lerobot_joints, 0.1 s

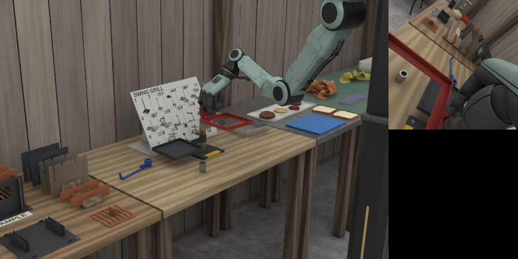R joints 21 31 77 43 -103 -86, 660 -76 197, 11 5 -99, 26 96 8, 0, tips 16 45 147, 22 64 150, 8 54 75, -15 53 136. Torso joints 710. Base. Camera -634 1687 887, 58 -74 -33, -79 -62 0
{"j1.pos": 21.3, "j2.pos": 31.4, "j3.pos": 76.7, "j4.pos": 43.4, "j5.pos": -103.0, "j6.pos": -85.6, "grip.pos": 0, "thumb_x.pos": 16.3, "thumb_y.pos": 44.6, "thumb_z.pos": 147.4, "index_x.pos": 22.4, "index_y.pos": 64.2, "index_z.pos": 149.8, "middle_x.pos": 8.0, "middle_y.pos": 53.8, "middle_z.pos": 75.4, "ring_x.pos": -15.5, "ring_y.pos": 53.1, "ring_z.pos": 136.5, "t1.pos": 710.0, "forward.pos": 0.0, "left.pos": 0.0, "turn_left.pos": 0.0}

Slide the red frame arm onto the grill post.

{"j1.pos": 21.7, "j2.pos": 32.3, "j3.pos": 73.5, "j4.pos": 43.8, "j5.pos": -103.6, "j6.pos": -88.9, "grip.pos": 0, "thumb_x.pos": 24.7, "thumb_y.pos": 79.1, "thumb_z.pos": 130.4, "index_x.pos": 30.2, "index_y.pos": 29.3, "index_z.pos": 130.0, "middle_x.pos": 8.0, "middle_y.pos": 53.9, "middle_z.pos": 75.3, "ring_x.pos": -16.8, "ring_y.pos": 56.5, "ring_z.pos": 139.2, "t1.pos": 710.1, "forward.pos": -0.1, "left.pos": 0.0, "turn_left.pos": 0.0}
